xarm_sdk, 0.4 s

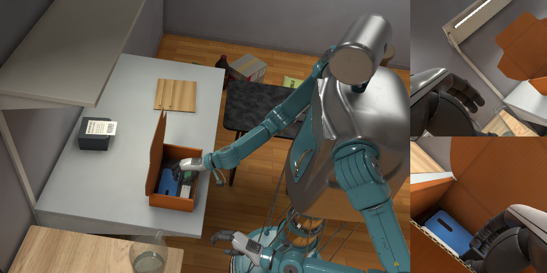R 517 11 842, 31 -1 -95, 95 -2 31, 18, tips 15 31 124, 21 64 125, 4 64 125. L 346 319 954, 65 -17 -74, -72 19 -67, 45, tips 15 -17 124, 21 -77 125, 4 -76 125. Base. Camera 427 923 2054, 2 -69 -73, -99 -13 10
right.set_servo_cartesian([516.6, 10.7, 841.6, 162.0, 0.1, 88.9])
right.set_gripper_position(160)
right.move_thumb(14.8, 30.7, 123.9)
right.move_index(21.4, 63.7, 125.3)
right.move_middle(3.8, 63.8, 125.4)
left.set_servo_cartesian([346.3, 319.1, 953.6, -137.9, 0.1, -104.9])
left.set_gripper_position(396)
left.move_thumb(15.1, -17.0, 124.3)
left.move_index(21.1, -77.0, 125.5)
left.move_middle(4.2, -76.3, 125.1)
base.move(0.0, 0.0, 0.0)

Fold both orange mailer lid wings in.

right.set_servo_cartesian([516.4, 8.1, 916.8, 158.9, 0.1, 89.1])
right.set_gripper_position(410)
right.move_thumb(15.3, 15.7, 124.5)
right.move_index(21.4, 76.5, 125.3)
right.move_middle(3.8, 76.7, 125.4)
left.set_servo_cartesian([350.3, 312.3, 953.7, -138.2, 0.2, -105.4])
left.set_gripper_position(400)
left.move_thumb(15.3, -16.7, 124.4)
left.move_index(21.0, -77.4, 125.5)
left.move_middle(4.2, -75.9, 124.5)
